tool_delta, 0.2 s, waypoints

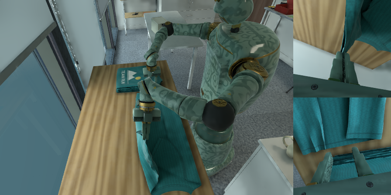R 8 706 912, 0 100 -1, -99 0 -12, 40. L -30 598 405, -8 83 -56, 98 18 12, 2. Base. Camera 1617, -3 68 74, 100 4 0

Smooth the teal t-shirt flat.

R500500500 L501472501505501508499 B500500500
